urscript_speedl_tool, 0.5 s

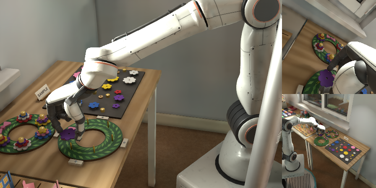R -237 611 794, -1 100 1, -87 -1 49, 32, tips 22 29 177, 21 102 178, 9 62 99, -14 58 88, -30 57 79. Base. Camera 683, -1 52 86, 100 2 0

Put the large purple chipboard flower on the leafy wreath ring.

speedl(in_tool([0.013, -0.014, 0.029, 0.01, 0.01, 0.00]), a=5)
rq_move(223)
set_thumb([0.000, 0.000, 0.000])
set_index([0.000, 0.000, 0.000])
set_middle([0.000, 0.000, 0.000])
set_ring([0.000, 0.000, 0.000])
set_little([0.000, 0.000, 0.000])
set_base([0.000, 0.000, 0.000])
